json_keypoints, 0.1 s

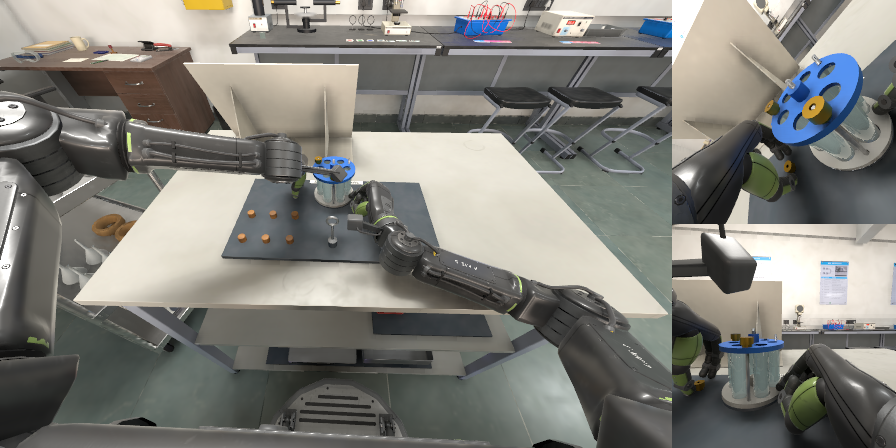R 548 -19 876, 62 54 -57, 78 -32 54, 0, tips 21 44 81, 17 51 125, 6 43 74, -10 41 66, -22 39 60. L 575 126 881, 20 17 -97, -98 3 -19, 27, tips 15 -26 124, 23 -68 125, 7 -68 125, -10 -40 66, -22 -40 59. Base. Head 2 48. Camera 94 5 1274, 67 3 -74, 4 -100 0
{"right": {"points": [473.4, -83.9, 944.1, 539.8, -15.9, 870.2, 555.4, -22.2, 881.1], "thumb": [21.3, 44.3, 80.6], "index": [16.8, 50.6, 125.2], "middle": [6.1, 43.3, 74.0], "ring": [-9.9, 40.6, 65.8], "little": [-22.3, 38.6, 60.0]}, "left": {"points": [551.3, 105.3, 996.7, 551.9, 126.7, 876.3, 597.8, 125.4, 885.4], "thumb": [14.6, -26.1, 124.4], "index": [23.3, -67.5, 125.1], "middle": [6.5, -68.4, 125.1], "ring": [-10.0, -40.4, 65.7], "little": [-21.7, -39.7, 59.1]}, "base": [0.0, 0.0, 0.000], "head": [0.041, 0.838]}

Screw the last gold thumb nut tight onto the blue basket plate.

{"right": {"points": [474.9, -83.0, 939.2, 540.1, -14.8, 864.4, 556.0, -21.2, 875.2], "thumb": [21.2, 44.6, 80.5], "index": [16.7, 50.8, 124.3], "middle": [6.1, 43.3, 73.9], "ring": [-10.0, 39.8, 66.3], "little": [-22.2, 38.7, 60.6]}, "left": {"points": [554.4, 105.7, 1008.5, 554.1, 125.9, 887.9, 599.9, 124.7, 896.6], "thumb": [14.8, -26.5, 124.5], "index": [23.2, -67.5, 125.1], "middle": [6.6, -68.7, 125.5], "ring": [-10.0, -40.4, 65.5], "little": [-20.7, -38.7, 59.9]}, "base": [0.1, 0.0, 0.000]}
